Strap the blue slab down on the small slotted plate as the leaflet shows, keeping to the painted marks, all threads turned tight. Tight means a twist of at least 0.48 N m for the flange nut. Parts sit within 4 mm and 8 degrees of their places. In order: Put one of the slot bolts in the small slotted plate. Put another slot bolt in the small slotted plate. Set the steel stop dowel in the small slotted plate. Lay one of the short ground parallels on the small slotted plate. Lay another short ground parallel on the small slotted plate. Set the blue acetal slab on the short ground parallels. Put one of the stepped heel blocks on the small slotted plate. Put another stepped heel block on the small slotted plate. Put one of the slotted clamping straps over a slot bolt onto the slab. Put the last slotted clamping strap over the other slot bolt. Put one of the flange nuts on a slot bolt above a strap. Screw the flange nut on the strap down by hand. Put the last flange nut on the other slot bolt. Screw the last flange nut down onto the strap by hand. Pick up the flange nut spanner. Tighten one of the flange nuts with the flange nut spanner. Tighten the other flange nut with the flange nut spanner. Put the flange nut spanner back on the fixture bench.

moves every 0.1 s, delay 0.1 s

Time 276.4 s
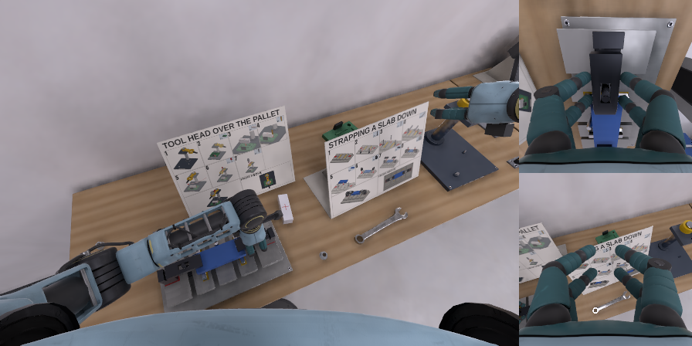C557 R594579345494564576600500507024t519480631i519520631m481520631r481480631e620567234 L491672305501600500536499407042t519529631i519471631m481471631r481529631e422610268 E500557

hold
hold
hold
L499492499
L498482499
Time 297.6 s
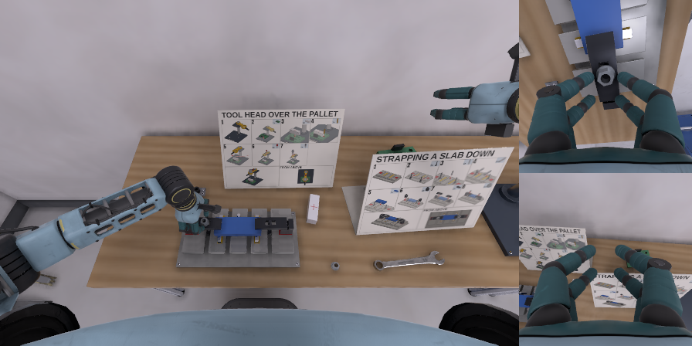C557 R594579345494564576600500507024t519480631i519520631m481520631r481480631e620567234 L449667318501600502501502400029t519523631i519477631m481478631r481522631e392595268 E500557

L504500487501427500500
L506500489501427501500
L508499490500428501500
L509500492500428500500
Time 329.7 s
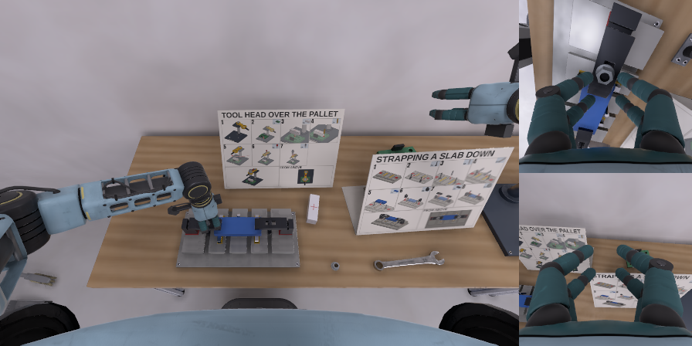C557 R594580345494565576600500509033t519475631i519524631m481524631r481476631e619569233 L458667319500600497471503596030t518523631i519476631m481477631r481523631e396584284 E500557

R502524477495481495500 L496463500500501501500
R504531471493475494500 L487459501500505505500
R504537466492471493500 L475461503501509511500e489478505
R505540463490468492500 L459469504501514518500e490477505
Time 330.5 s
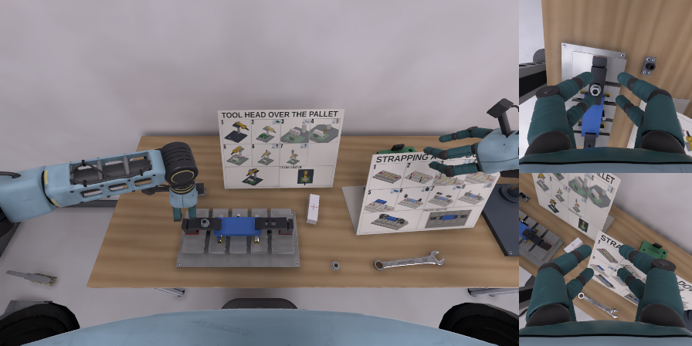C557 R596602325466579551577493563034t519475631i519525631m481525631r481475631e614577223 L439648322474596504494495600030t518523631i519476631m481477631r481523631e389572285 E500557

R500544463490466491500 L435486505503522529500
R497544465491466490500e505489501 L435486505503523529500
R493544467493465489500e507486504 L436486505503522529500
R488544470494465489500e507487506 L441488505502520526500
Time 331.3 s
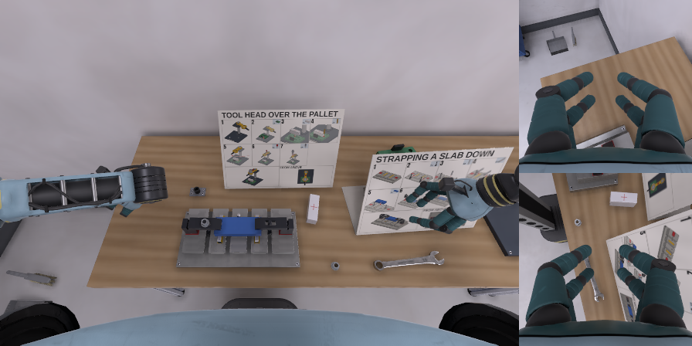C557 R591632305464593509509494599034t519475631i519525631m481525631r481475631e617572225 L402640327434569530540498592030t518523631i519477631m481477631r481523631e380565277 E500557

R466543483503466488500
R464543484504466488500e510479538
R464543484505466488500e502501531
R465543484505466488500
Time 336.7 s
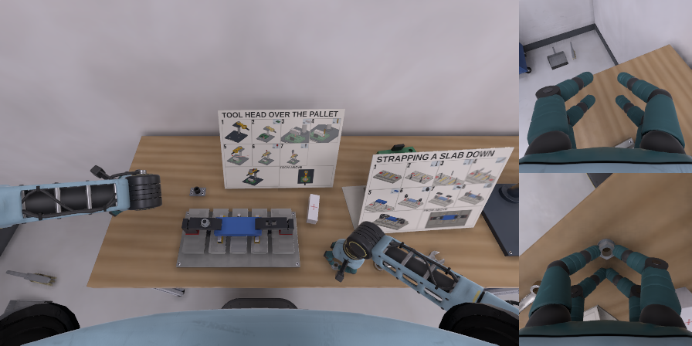C557 R560692292500600500417500556012t519488630i519516630m481506630r481496631e600600238 L399639328431564533544500590030t518523631i519477631m481477631r481523631e380565276 E500557

hold
R500492499
R499483500500499500500
R496470501501496499500
R489462502504492498500
R478461504507484496500
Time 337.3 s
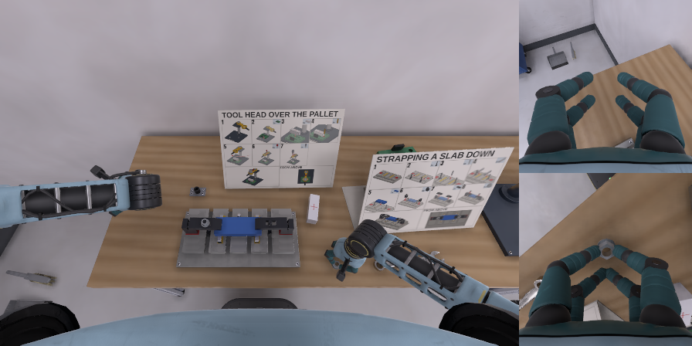C557 R559686293500600501416500555012t519488630i519516630m481506630r481496631e603597238 L399639328431564533543500590030t518523631i519477631m481477631r481523631e380565276 E500557

R467465506511476495500
R460470509513471494500
R456472510514468493500
R455473510515467493500
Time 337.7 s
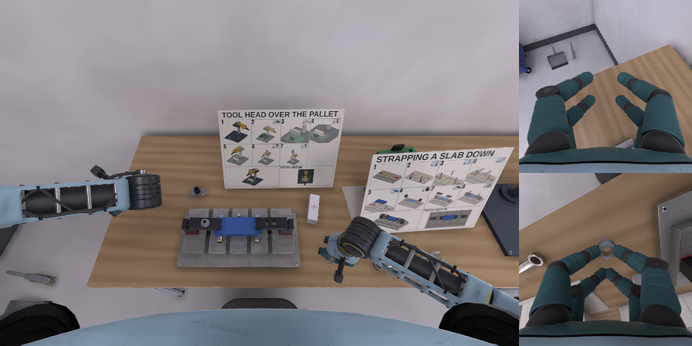C557 R549675296505599513405500532012t519488630i519516630m481506630r481496631e602599241 L399639328431564533543500590030t518523631i519477631m481477631r481523631e380565276 E500557

R454474510515467493500
R455474510515467493500
R456475510515468493500
R460476509514470493500
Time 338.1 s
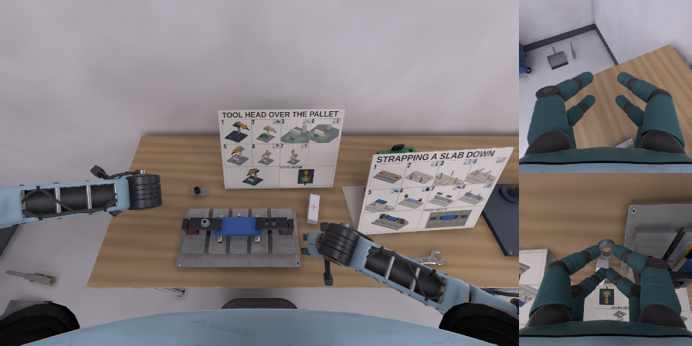C557 R535666300505595531400507495012t519488630i519516630m481506630r481496631e597603245 L399639328431564533543500590030t518523631i519477631m481477631r481523631e380565276 E500557

R465479508512473494500
R473483506510479496500
R480488504507485497500
R489493502504491498500
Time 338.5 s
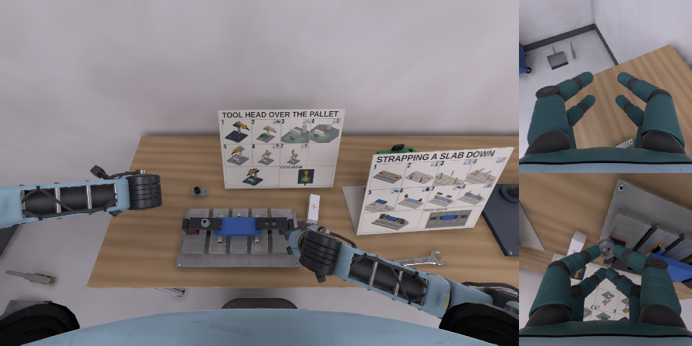C557 R524660303500590544406516468012t519488630i519516630m481506630r481496631e593605249 L399639328431564533543500590030t518523631i519477631m481477631r481523631e380565276 E500557

hold
R498499500501498500500
R500500499
hold
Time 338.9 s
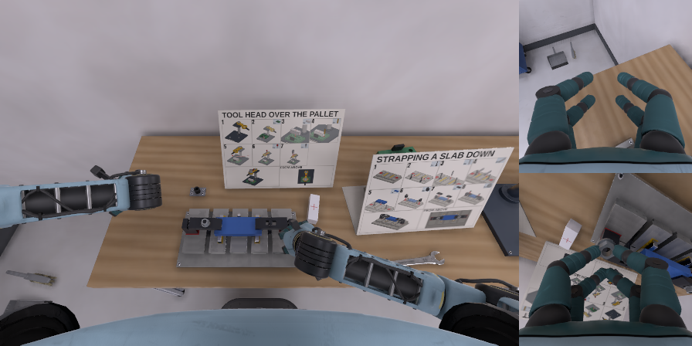C557 R521659304499589546409518463012t519488630i519516630m481506630r481496631e593605250 L399639328431564533544500590030t518523631i519477631m481477631r481523631e380565276 E500557

hold
B497499504
B489496516
B478492533
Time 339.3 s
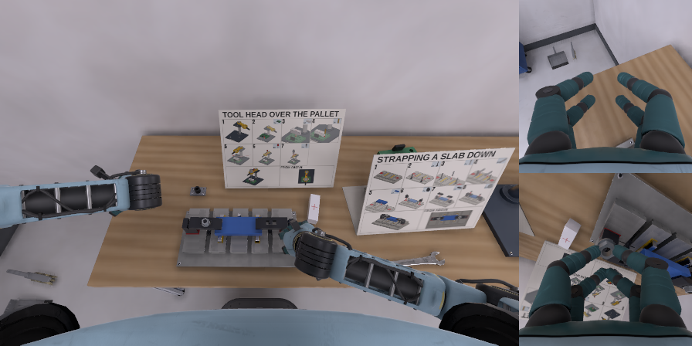C557 R521659303499589546409518463012t519488630i519516630m481506630r481496631e593605248 L399639327431565533543500590030t518523631i519477631m481477631r481523631e380565275 E500557

B467487549
B458484561
Rt500522489i500464477 B453481569
B452481572
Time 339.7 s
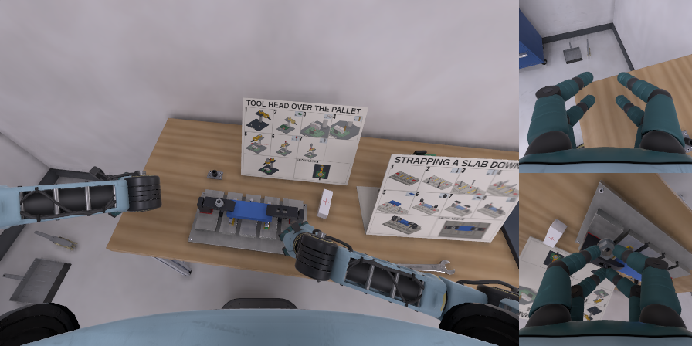C557 R522659303499589546409518463012t519488630i519516630m481506630r481496631e594605249 L400639327431565533543500590030t518523631i519477631m481477631r481523631e380565276 E500557

B454481569
B459484561
R501500502 B467487549
B478491533
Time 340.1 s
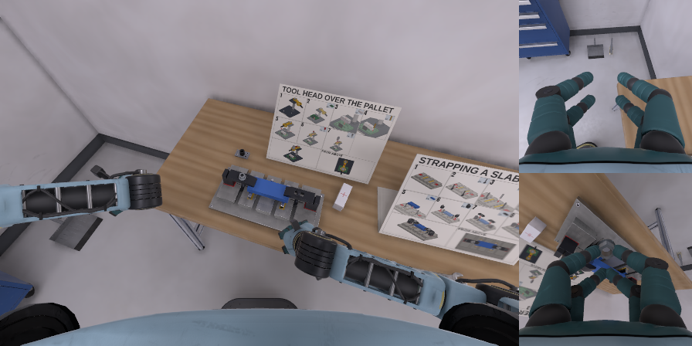C557 R521659304499589546409518463012t519487630i519516630m481506630r481496631e593605251 L399639328431564534544500590030t518523631i519477631m481477631r481523631e380565278 E500557

B489496516
hold
hold
hold
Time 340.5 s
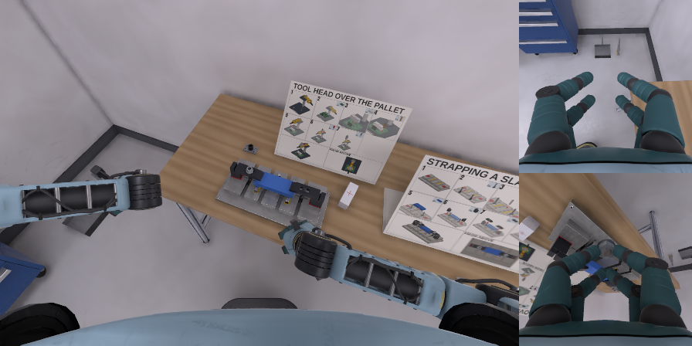C557 R521659304499589546409518463012t519487630i519516630m481506630r481496631e593605250 L399639328431564533544500590030t518523631i519477631m481477631r481523631e380565277 E500557

hold
hold
hold
hold
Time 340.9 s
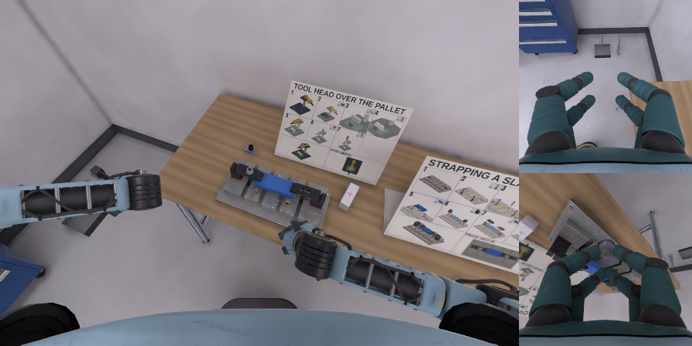C557 R521658304499589546409518463012t519487630i519516630m481506630r481496631e593605250 L399639328431564533544500590030t518523631i519477631m481477631r481523631e380565277 E500557

hold
hold
hold
hold
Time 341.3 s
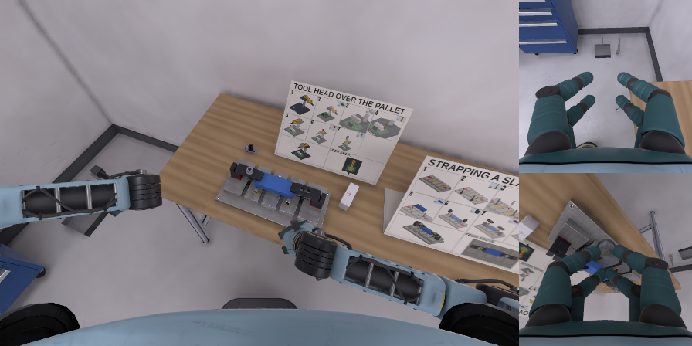C557 R521659304499589546409518463012t519487630i519516630m481506630r481496631e593605250 L399639328431565533544500590030t518523631i519477631m481477631r481523631e380565276 E500557

hold
R507499503499497500500
R515498508497493499500
R528497516493486498500
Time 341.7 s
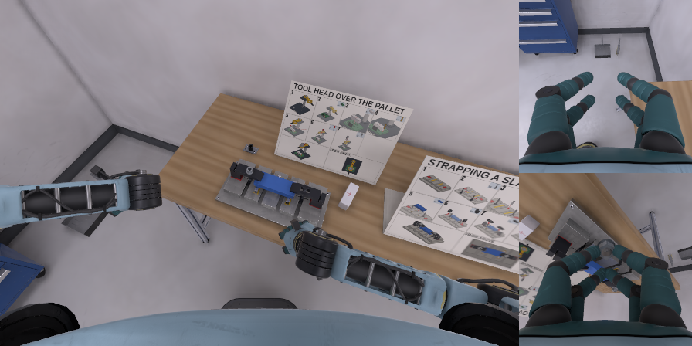C557 R523658305498589545410518461012t519487630i519516630m481506630r481496631e595603251 L399639328431564533543500590030t518523631i519477631m481477631r481523631e380565276 E500557

R540497522490481498500
R549495529488475497500
R552494536486471497500
R544492542485468495500
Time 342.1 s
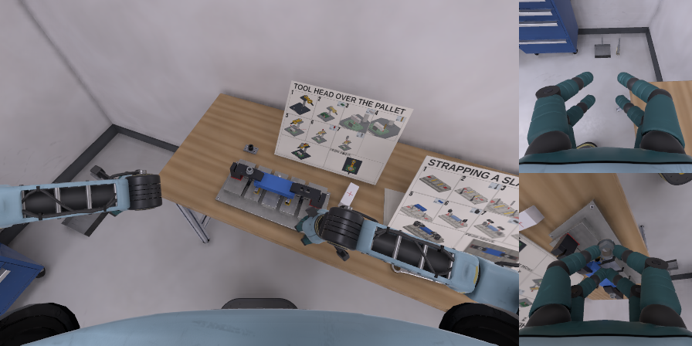C557 R536658312491594532423514438012t519487630i519516630m481506630r481496631e605592255 L399639328431564533544500590030t518523631i519477631m481477631r481523631e380565276 E500557

R530492547485467494500
R509492552486467493500
R490492556486467492500
R473493557487467491500
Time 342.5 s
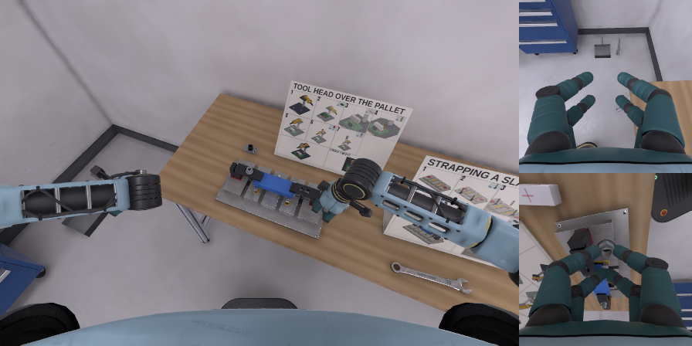C557 R543656328490599512452506413012t519487630i519516630m481506630r481496631e602588268 L399639328431564533544500590030t518523631i519477631m481477631r481523631e379565276 E500557

R463496555488468490500
R465506545491474491500
R472518533494481493500i500463476
R484525518497489496500
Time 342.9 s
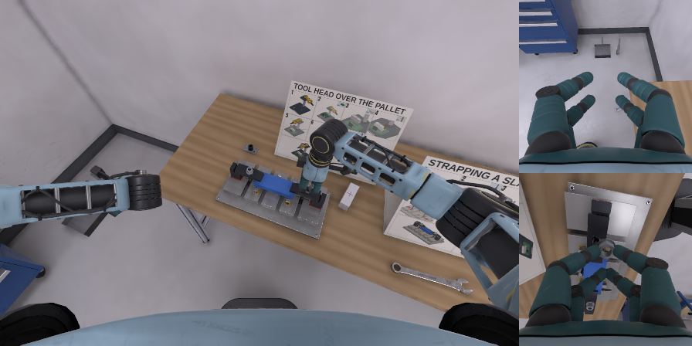C557 R533658344497600497481496402012t519487630i519516630m481506630r481496631e582589286 L399639327431565533544500590030t518523631i519477631m481477631r481523631e380565275 E500557

R493526507
R499518501501498499500
hold
hold
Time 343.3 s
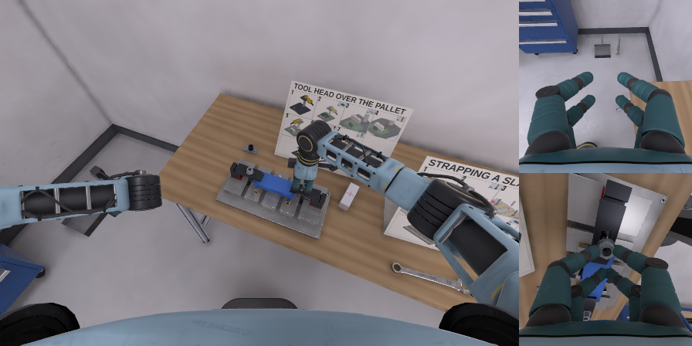C557 R531664346499600496486496401012t519487630i519516630m481506630r481496631e576590289 L399639327431564533544500590030t518523631i519477631m481477631r481523631e380565276 E500557

R501501499
hold
hold
hold
R501502499
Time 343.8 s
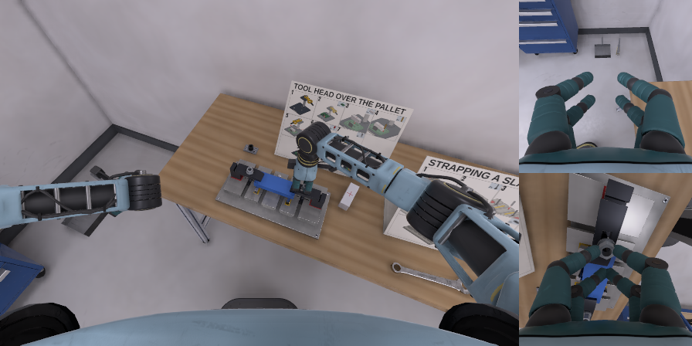C557 R531665346500600496486496401012t519487630i519516630m481506630r481496631e576591289 L399639327431565533544500590030t518523631i519477631m481477631r481523631e380565276 E500557

R501504500
R501505500
R501505500
hold
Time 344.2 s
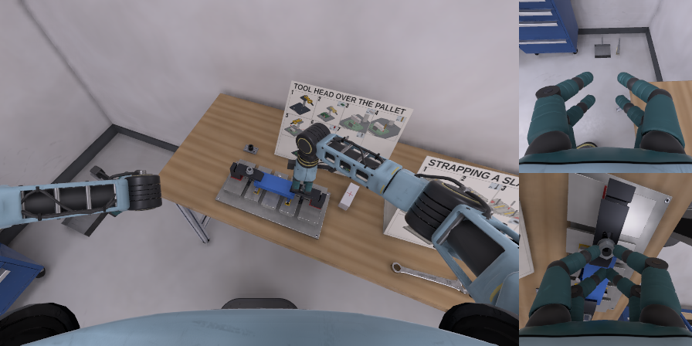C557 R531666347500600496486496401012t519487630i519516630m481506630r481496631e575591289 L399639327431565533544500590030t518523631i519477631m481477631r481523631e380565276 E500557

R501502499500500500500
hold
hold
hold
R501499501500512500500
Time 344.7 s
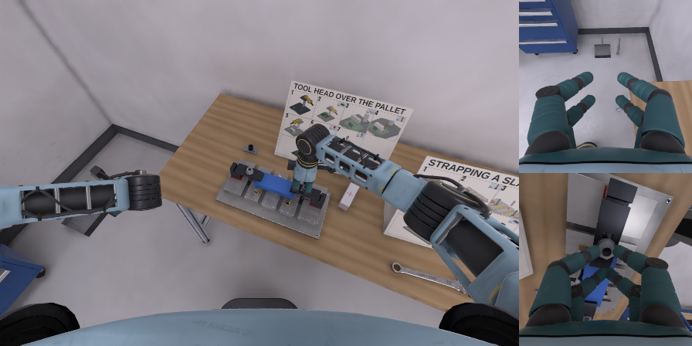C557 R531667347500600496486496401012t519487630i519516630m481506630r481496631e575591289 L399639327431564533544500590030t518523631i519477631m481477631r481523631e380565276 E500557

R502499503500525500500
R504500506500545500500
R506500507500560500500
R508500507500570500500
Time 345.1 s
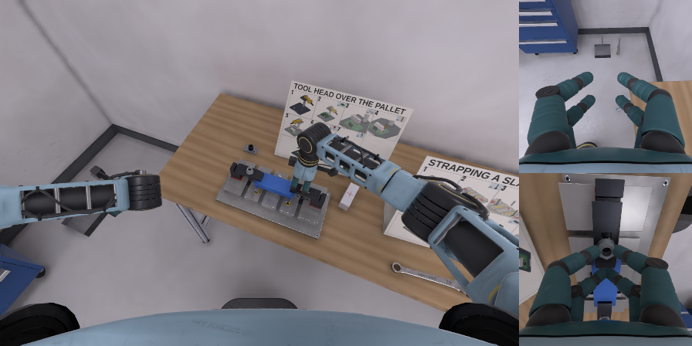C557 R532667349498600496448496415012t519487630i519516630m481506630r481496631e574592288 L399639327431565533544500590030t518523631i519477631m481477631r481523631e380565276 E500557

R510500505500574500500
R512499503500575500500
R513499501500575500500
R513499499501575500500
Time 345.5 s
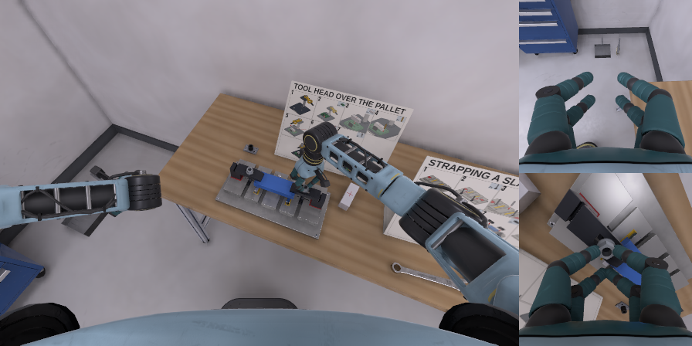C557 R535667350496600499402496481012t518487630i519516630m481506630r481496631e574595285 L399639327431565533544500590030t518523631i519477631m481477631r481523631e380565276 E500557

R513499496501576500500
R512499494500576500500
R510499491500576500500
R508499490500576500500
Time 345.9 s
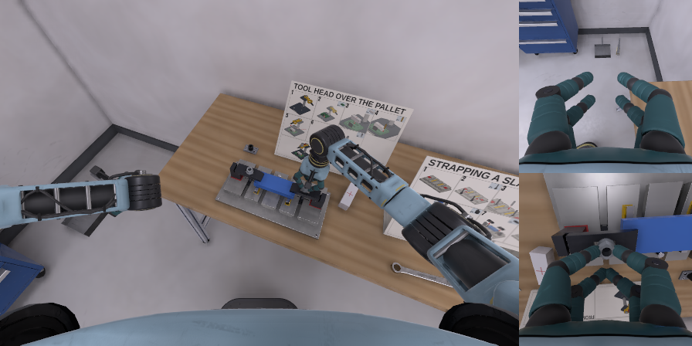C557 R539667349497600503421496561012t518487630i519516630m481506630r481496631e575599280 L399639327431565533543500590030t518523631i519477631m481477631r481523631e380565276 E500557

R506500488500575500500e498513485
R504500487500575500500
R502500487500576500500
R499499487500576500500
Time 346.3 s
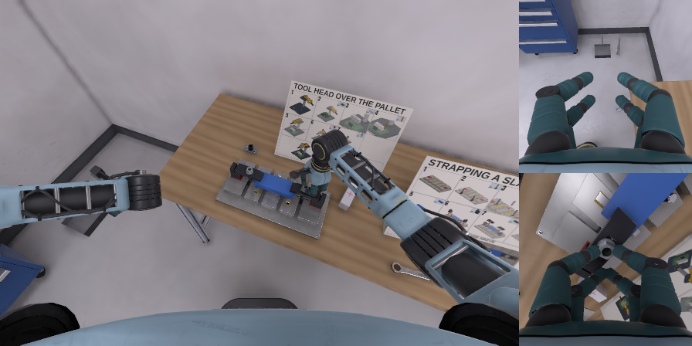C557 R540667346500600504493496600012t518487630i519516630m481506630r481496631e574604275 L399639327431564533544500590030t518523631i519477631m481477631r481523631e380565276 E500557

R496499488500576500500
R494499488500576500500
R492499490500576500500
R490499492500576499500
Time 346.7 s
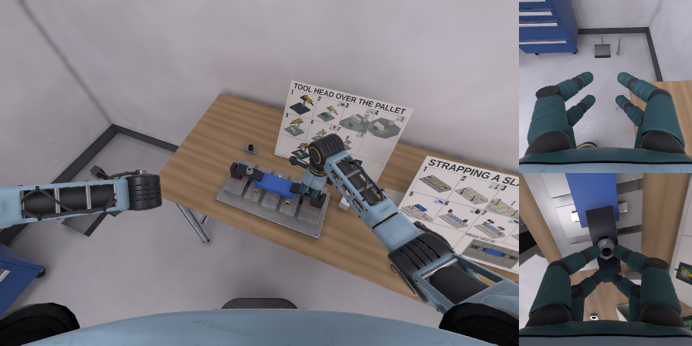C557 R539667342502600503571496571012t518487630i519516630m481506630r481496631e568609270 L399639327431564533543500590030t518523631i519477631m481477631r481523631e380565276 E500557

R489499494500575499500
R488500496500575499500e467504497
R488500499501574499500e468502499
R490500500501564499500
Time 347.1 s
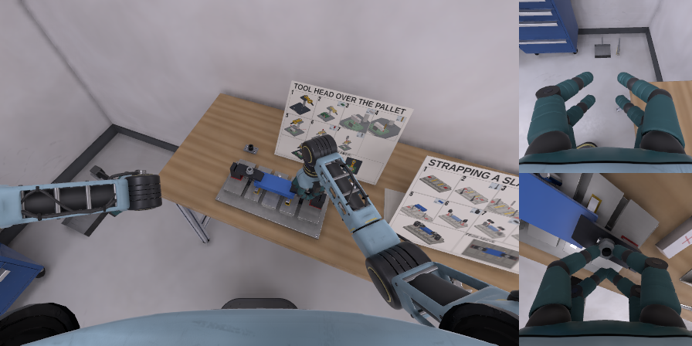C557 R535667341504600499600496494012t518487630i519516630m481506630r481496631e557611268 L399639327431565533543500590030t518523631i519477631m481477631r481523631e380565276 E500557

R493499501501551500500t500517493i500470484m500473483r500528481
R496499501500532500500t500506498i500489496m500490495r500510495
Rt500499500i500501500m500501500r500499500
Rt500497500i500503500m500503500r500497500
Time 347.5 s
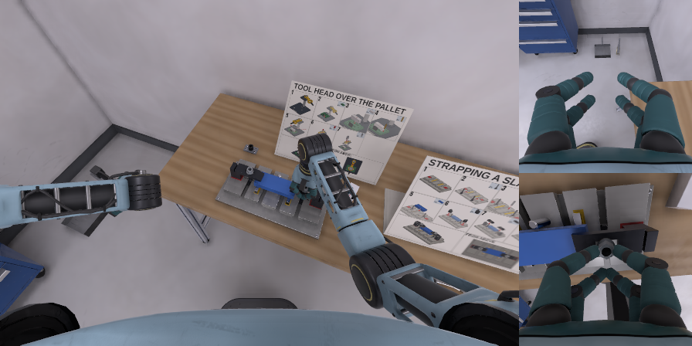C557 R533667342503600498587496451015t518486630i519517631m481507631r481495631e551610269 L399639327431565533544500590030t518523631i519477631m481477631r481523631e380565276 E500557

Rt500495500i500505500m500504500r500495500
Rt500490500i500510500m500513500r500484500
Rt500492500i500507500m500513500r500485500
Rt500497501i500501500
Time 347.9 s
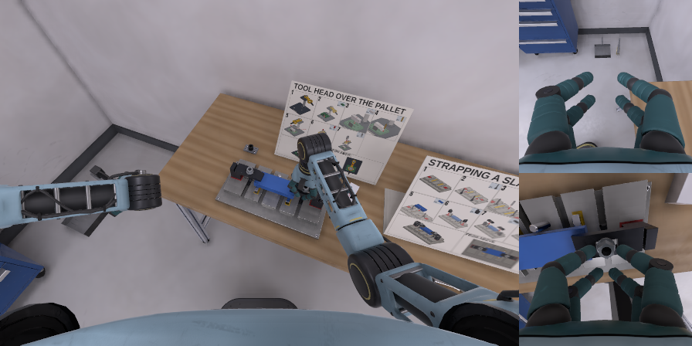C557 R533667342504600498586496450032t518477630i519525631m481517631r481483632e551610269 L399639327431565533543500590030t518523631i519477631m481477631r481523631e380565276 E500557

R501499499500498500500
R503499498500489500500
R505500497501476500500m500501500
R508500496501458500500
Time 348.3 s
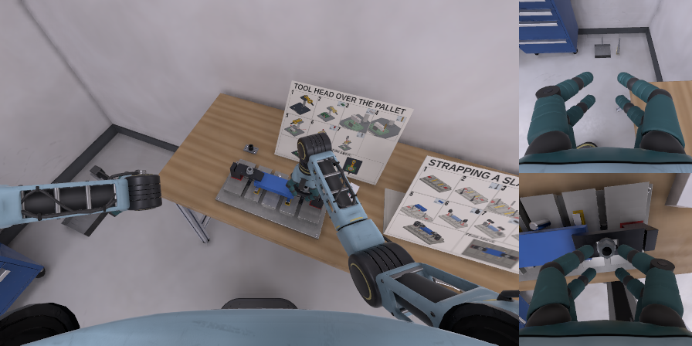C557 R534667342504600498591496459030t518477631i519523631m481522631r481478631e552611269 L399639327431565533544500590030t518523631i519477631m481477631r481523631e380565276 E500557

R510500496500443500500
R512499498500433500500
R512500500499429500500e534494506
R512500502499428501500
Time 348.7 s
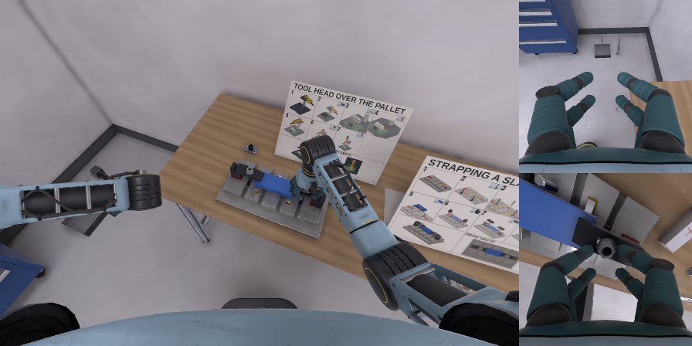C557 R537667341505600502597495525030t518477631i519523631m481522631r481478631e561610268 L399639327431565533544500590030t518523631i519477631m481477631r481523631e380565276 E500557

R512500504499428501500
R511499506500428501500
R509499508500428501500
R507499509500428501500
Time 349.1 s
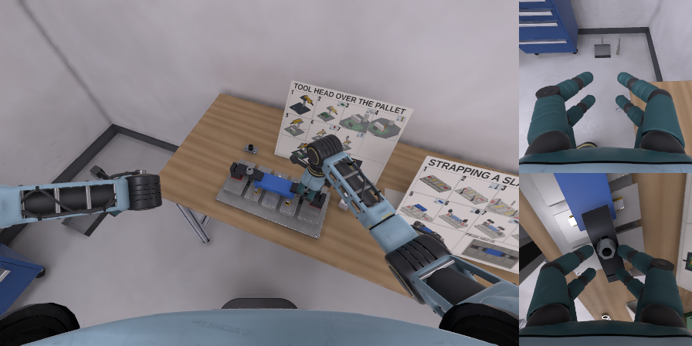C557 R540667343502600504548495588030t518477631i519523631m481522631r481478631e570607271 L399639327431564533544500590030t518523631i519477631m481477631r481523631e380565276 E500557

R504499510500428500500
R502499511500428500500
R499499511500428500500
R497499510500428500500
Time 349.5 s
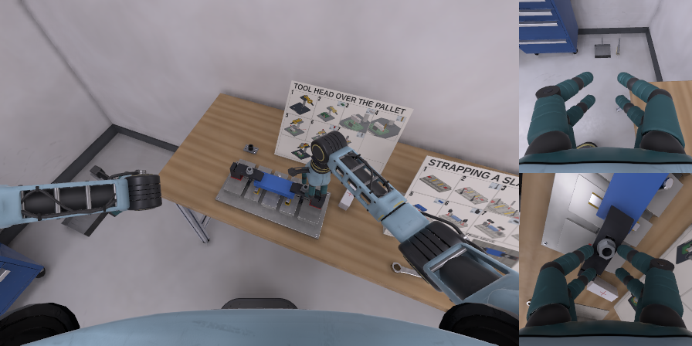C557 R540667347499600504470496595030t518477631i519523631m481522631r481478631e575602276 L399639327431564533544500590030t518523631i519477631m481477631r481523631e380565276 E500557

R495499509500428500500
R493499507500427501500
R491499506499427501500
R490499504500427500500
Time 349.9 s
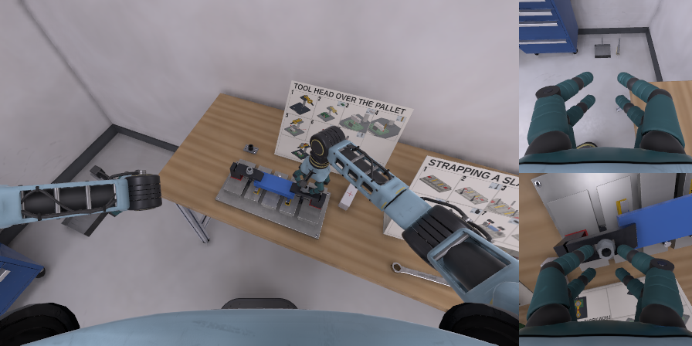C557 R538667350496600502410496543030t518477631i519523631m481522631r481478631e575598282 L399639327431564533544500590030t518523631i519477631m481477631r481523631e380565276 E500557

R490499502500428500500
R489499500500428500500
R489499497500428500500
R490499494500428500500
